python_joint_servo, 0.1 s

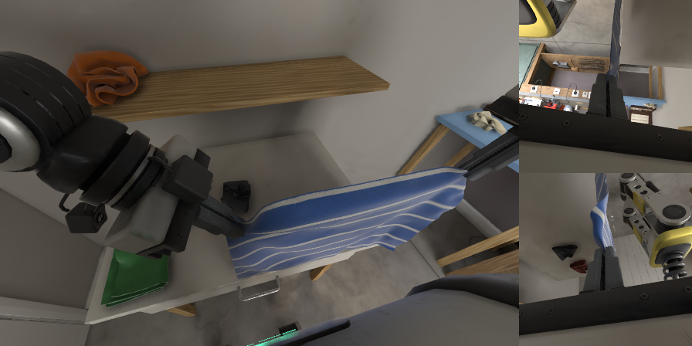R joints 130 113 -99 120 -59 114 113, 223 -391 1128, 0 46 -89, -100 0 0, 2. L joints 110 40 -95 138 112 -46 168, 228 -13 1115, -16 -59 -79, 96 -27 0, 2. Torso joints 474. Base. Head -14 49. Camera 116 -19 1344, 64 -16 -75, -25 -97 0
right.servo_j([2.262, 1.969, -1.729, 2.093, -1.030, 1.984, 1.973])
right.gripper.move(0.002)
left.servo_j([1.912, 0.692, -1.667, 2.415, 1.958, -0.808, 2.939])
left.gripper.move(0.002)
torso.move(0.474)
base.move(0.000, 0.000, 0.000)
head.move(-0.248, 0.849)

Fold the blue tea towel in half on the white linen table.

right.servo_j([2.205, 1.996, -1.709, 2.112, -1.043, 1.958, 1.943])
right.gripper.move(0.000)
left.servo_j([1.903, 0.687, -1.693, 2.435, 1.912, -0.784, 2.963])
left.gripper.move(0.000)
